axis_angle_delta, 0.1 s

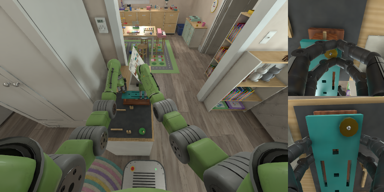R 648 13 103, 0 1 -100, -100 0 0, 73, tips 17 -45 147, 18 44 146, -18 44 146, -18 -45 146. L 676 184 122, 0 -9 -100, 100 2 0, 0, tips 19 6 143, 18 -5 142, -18 -3 146, -18 5 145. Base. Camera 124 -8 750, 62 2 -79, 2 -100 -1

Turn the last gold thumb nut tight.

right position: 0.1 -1.2 0.0; rotation: -1.00 -0.05 -0.04 0.8; gripper: 5.9; thumb: 0.1 3.0 -0.6; index: 0.0 -4.7 -1.5; middle: 0.0 -4.8 -1.5; ring: 0.0 5.0 -1.6
left position: -0.1 1.0 -0.2; rotation: 0.96 0.23 0.16 1.1; gripper: 0.2; thumb: 0.0 0.2 0.3; index: 0.0 -0.4 0.4; middle: 0.0 -0.1 0.1; ring: 0.0 0.2 0.1
base: 0.0 0.0 0.0
